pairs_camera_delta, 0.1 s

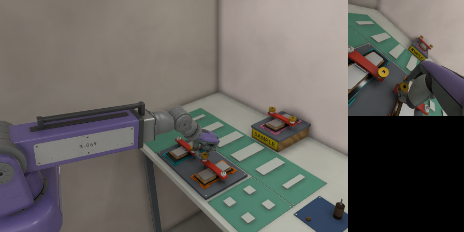R 113 141 1137, 7 87 50, 83 -32 45, 4, tips 16 29 122, 16 64 123, 7 32 70, -8 29 64, -17 31 57. Base. Camera 766, -7 -86 -50

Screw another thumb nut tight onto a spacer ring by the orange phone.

position x=-1 y=+1 z=+1 rotation rx=-0.1 ry=+0.2 rz=-0.1 grip=-4 thumb thumb_x=+1 thumb_y=+6 thumb_z=-2 index index_x=+0 index_y=-5 index_z=-1 middle middle_x=+0 middle_y=+0 middle_z=+0 ring ring_x=-1 ring_y=+0 ring_z=-2 little little_x=+1 little_y=+0 little_z=+1 | base forward=+0 left=+0 turn_left=+0.0
